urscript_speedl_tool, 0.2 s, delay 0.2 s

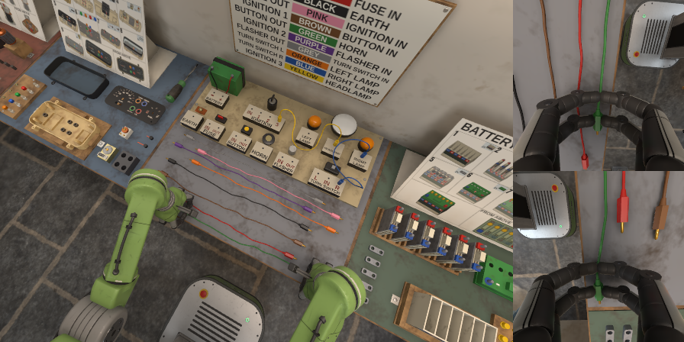R 152 779 -57, -1 100 1, 45 0 89, 0, tips 18 -7 131, 18 5 131, -18 12 130, -18 -12 130. L -246 779 144, 1 100 0, -41 0 -91, 0, tips 19 7 131, 18 -4 131, -18 -11 130, -18 11 130. Base. Camera 790, -1 94 34, 100 1 0

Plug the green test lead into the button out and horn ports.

speedl(in_tool([0.134, 0.070, -0.078, -0.16, 0.55, 0.11]), a=5) # right
rq_move(255) # right
set_thumb([0.000, 0.009, -0.005]) # right
set_index([0.000, -0.010, -0.005]) # right
set_middle([0.000, -0.005, 0.000]) # right
set_ring([0.000, 0.010, -0.005]) # right
speedl(in_tool([0.046, -0.069, -0.087, 0.14, 0.60, -0.21]), a=5) # left
rq_move(255) # left
set_thumb([0.000, -0.005, -0.005]) # left
set_index([0.000, 0.010, -0.010]) # left
set_middle([0.000, 0.005, -0.005]) # left
set_ring([0.000, -0.005, -0.010]) # left
set_base([0.000, 0.000, 0.00])
